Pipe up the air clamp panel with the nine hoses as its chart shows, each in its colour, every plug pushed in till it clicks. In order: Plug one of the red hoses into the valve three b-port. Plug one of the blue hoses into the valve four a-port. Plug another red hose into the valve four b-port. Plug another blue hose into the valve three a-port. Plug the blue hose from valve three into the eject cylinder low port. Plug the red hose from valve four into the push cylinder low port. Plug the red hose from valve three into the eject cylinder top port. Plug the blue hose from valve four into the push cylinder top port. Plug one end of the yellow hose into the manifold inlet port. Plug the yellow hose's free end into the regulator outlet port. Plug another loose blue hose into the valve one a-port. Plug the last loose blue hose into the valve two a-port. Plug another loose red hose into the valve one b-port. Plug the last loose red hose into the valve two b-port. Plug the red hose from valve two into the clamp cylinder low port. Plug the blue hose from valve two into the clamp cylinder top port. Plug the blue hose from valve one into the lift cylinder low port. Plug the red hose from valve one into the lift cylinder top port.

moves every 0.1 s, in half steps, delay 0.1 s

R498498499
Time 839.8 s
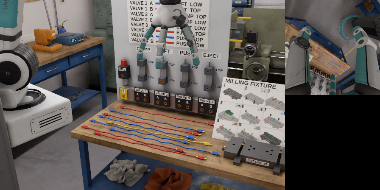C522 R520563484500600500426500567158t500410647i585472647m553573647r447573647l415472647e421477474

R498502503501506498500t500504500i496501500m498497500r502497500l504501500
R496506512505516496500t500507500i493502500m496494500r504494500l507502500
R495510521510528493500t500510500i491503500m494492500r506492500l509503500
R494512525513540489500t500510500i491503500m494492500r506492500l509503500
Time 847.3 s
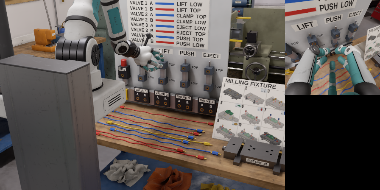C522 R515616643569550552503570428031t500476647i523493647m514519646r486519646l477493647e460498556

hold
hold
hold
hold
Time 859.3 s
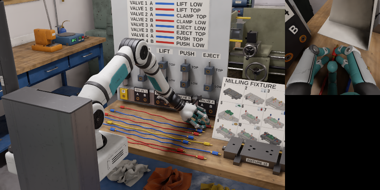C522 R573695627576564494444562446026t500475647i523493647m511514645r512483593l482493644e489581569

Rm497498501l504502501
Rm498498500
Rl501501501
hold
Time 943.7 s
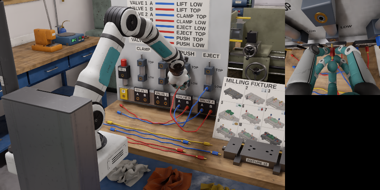C522 R543650648515576563513562423021t500475647i523493647m507508645r512483593l490496645e480547541

R512502514
R504504505
R499502502
R500502500
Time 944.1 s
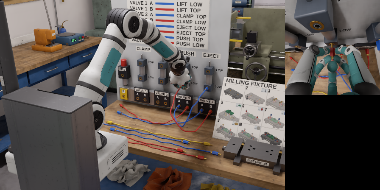C522 R546651651516576563511562422021t500475647i523493647m507508645r512483593l490496645e482549543

R502500501
R503500502
R502498504
R502496504
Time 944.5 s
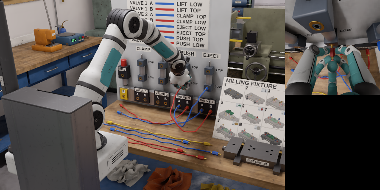C522 R546651652516576563512562422021t500475647i523493647m506508646r512483593l490497645e482549544

hold
hold
R502498501
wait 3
R504498508
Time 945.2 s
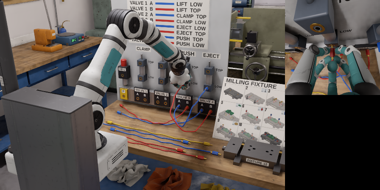C522 R546651652516576563512562422021t500475647i523493647m506509646r512483593l489498645e482550544

R506496512
R508494516
R509490514
R511490515l513503493
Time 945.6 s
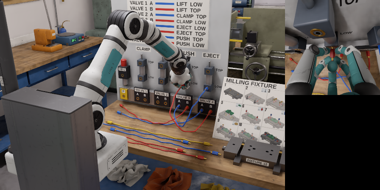C522 R547651654515576563511562422023t500475647i523493647m504512646r512483593l488500646e483551545

R511492515m495486492l514501493
R511494515
R509494514m495485492l514501492
R509494514
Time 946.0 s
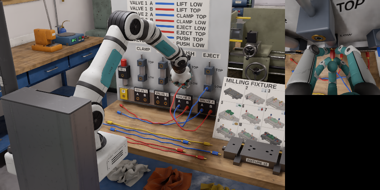C522 R547649655515577562511561422024t500475647i523493647m502514646r512483593l486502646e483551546

hold
Ri502497501
Ri503496502
Ri504494502
Ri505492503
R502498511i506491503
R501498513
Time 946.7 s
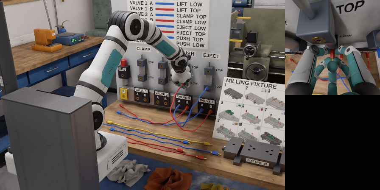C522 R548649655515577562511561422024t500475647i522494646m502514646r512483593l486502646e484552546

R502496511
R503494512
R505494511
R509494509
R509496509
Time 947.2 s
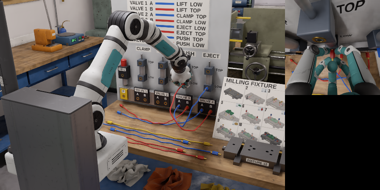C522 R547649655516577562511561422024t500475647i522493646m503514646r512483593l487502646e483551546

R509498509
R507500510
R505502511
Ri503501501
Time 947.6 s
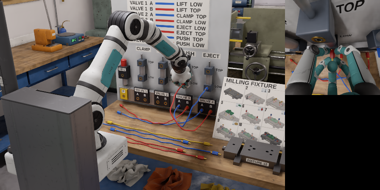C522 R547649655515576563511562422023t500475647i521492646m502514646r512483593l487502646e484552546

R503500512i504501502
R503498512t500502499i506502502
Rt500502499i507501503
R505496511t500503498i508499503
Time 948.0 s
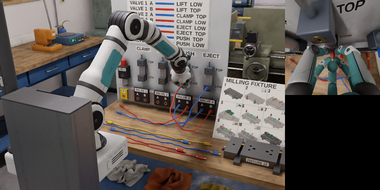C522 R547649655516576563511562422023t500476646i522494646m502514646r512483593l487502646e483552546

Ri508496503
Rt500498501i500496500
Ri499493500
Ri499491500
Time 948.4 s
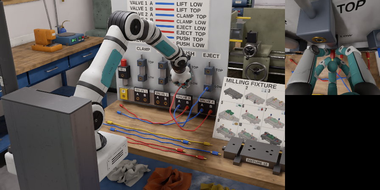C522 R547650655515577562511561422023t500477645i523495646m502514646r512483593l487502646e483552546

R503496512i500489501
R501496516t500497502i503491502
R504492515i507494503
R505490514
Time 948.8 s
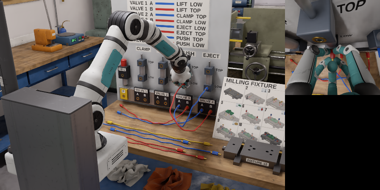C522 R547650655515577562511561422023t500477646i519489645m502514646r512483593l487502646e483552546

R508490513
R510492510
R511494508t500500499i507505503
R511498508i510508504
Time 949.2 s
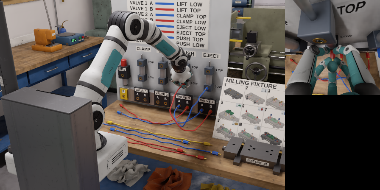C522 R547649655515577562511561422025t500475647i519489645m502515647r512483593l487502646e483552546

R509500509i513510504
R506502512i515508504
R503502512i511500503
R503500512t500501501i499494500
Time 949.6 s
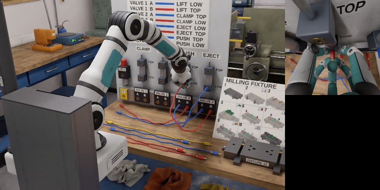C522 R548649656515577563512561422025t500475646i532501649m502515646r512483593l486503645e484552547

R503498512
R505496511
Ri487495496
Rt500500499i482493494
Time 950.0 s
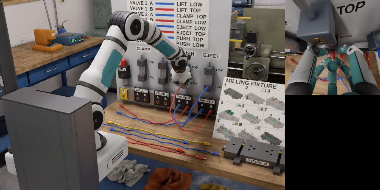C522 R548649656515576563511562422024t500476647i531496649m502516647r512483593l486503645e484552546

Ri483493494
Rt500501498
hold
R500496510t500502499
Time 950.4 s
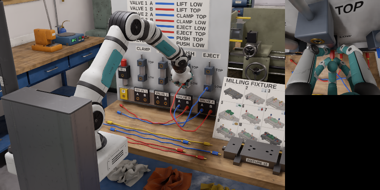C522 R548649655515577562511561422024t500477645i528494648m501515646r512483593l485503646e484552546

R496500502
R492504494
R490506490
R489504492
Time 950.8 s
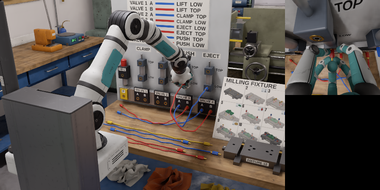C522 R548650654516576563511562422020t500478645i529491648m503511646r512483593l487499646e483551546

R491502496t500497502
Rm492491493l511507493
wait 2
Ri491503497m504505500l497499500
Ri489504496m505506501l495498500
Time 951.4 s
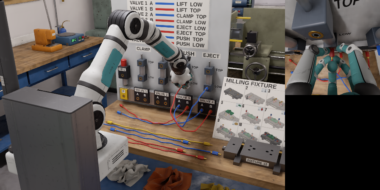C522 R547651654516576563511562422021t500475646i530490649m504509646r512483593l488497646e483550545

Rm505507500l493498500
Rm503504500l496499500
Ri497501499m500499500l501500500
Rm499497501l503501501
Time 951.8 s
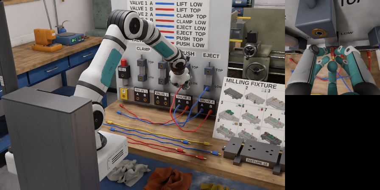C522 R546651654516576563512562422026t500475647i520494645m509515645r512483593l483495645e483550545

hold
Rl502500501
hold
hold
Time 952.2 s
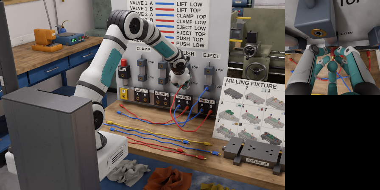C522 R546651654516576563512562422024t500475647i519494645m508512647r512483593l486496647e483551545

R499490492
R498482486
R498468479
R491464476500498500500
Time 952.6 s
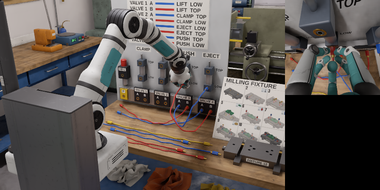C522 R546649652516576563512562422024t500475647i519494645m508512647r512483593l486496647e482549544

R459484485498484499500
R424514502497468498500
R405536522498460496500
R398542534501456496500
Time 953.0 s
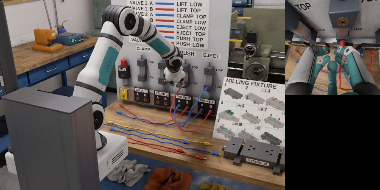C522 R535648651507577564524561424024t500475647i519494645m508512647r512483593l486496647e479546541

R395544542504454495500
R397542543506454495500
R399546543508456496500
R401548544511456495500
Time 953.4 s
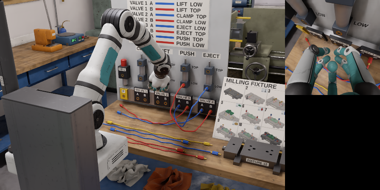C522 R512657660489575565550561438024t500475647i519494645m508512647r512483593l486496647e477549548

R403550545512458494500
R404552546514460495500
R404556546515460493500
R409562543518462493500
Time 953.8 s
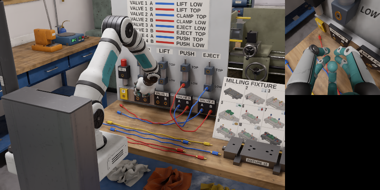C522 R491669671472571565568562462024t500475647i519494645m508512647r512483593l486496647e475557558

R420562538516468495500
R436560533515474496500
R459552519511482498500
R480540507506490499500
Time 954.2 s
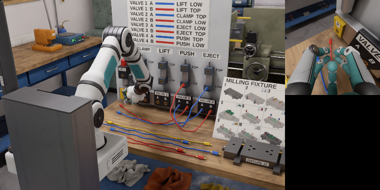C522 R474682679460565565577562485024t500475647i519494645m508512647r512483593l486496647e474569569

R492520501
hold
hold
R502498497
hold
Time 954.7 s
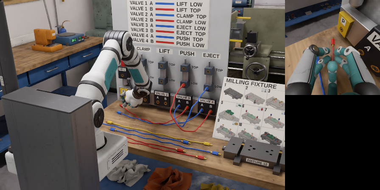C522 R472686680459564564577562488024t500475647i519494645m508512647r512483593l486496647e474573572

hold
hold
R502496497
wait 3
R487508518
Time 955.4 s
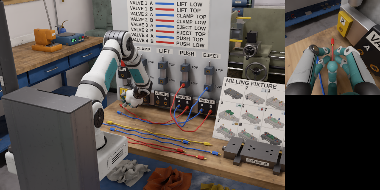C522 R473686680459564564577562488024t500475647i519494645m508512647r512483593l486496647e474573572

R473516540500502500500
R466522550
R470520548501504498500
R480520535
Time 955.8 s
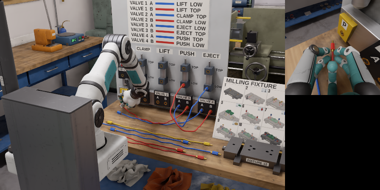C522 R468690687459565564577562487024t500475647i519494645m508512647r512483593l486496647e471579576

R487520518
R496516505
R498510499
R501502498
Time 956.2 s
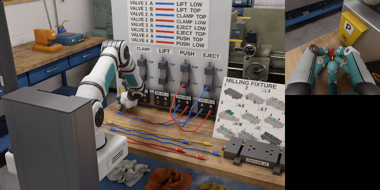C522 R465695692460565565577562486024t500475647i519494645m508512646r512483593l486495647e469584579

Rl500501500
Rm500501501l499502500
Rl499503500
R500500497i502499501m494493498l510506496
